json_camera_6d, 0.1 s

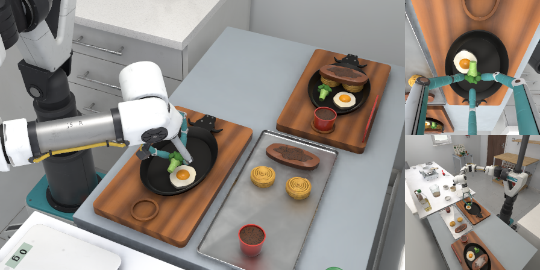R -54 40 1206, 18 43 89, -60 -67 44, 36, tips 0 -27 199, 23 14 200, -17 10 198. Base. Camera 1763, 0 -75 -67
{"arm": {"position": [-0.054, 0.040, 1.206], "rotation": [-0.783, 0.607, -0.134, -0.595, -0.670, 0.444], "gripper": 0.036, "thumb": [0.000, -0.027, 0.199], "index": [0.023, 0.014, 0.200], "middle": [-0.017, 0.010, 0.198]}, "base": [0.000, 0.000, 0.000]}

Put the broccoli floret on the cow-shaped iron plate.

{"arm": {"position": [-0.089, 0.031, 1.222], "rotation": [-0.791, 0.599, -0.127, -0.586, -0.681, 0.439], "gripper": 0.021, "thumb": [0.000, -0.022, 0.198], "index": [0.018, 0.007, 0.199], "middle": [-0.017, 0.010, 0.198]}, "base": [0.000, 0.000, 0.000]}
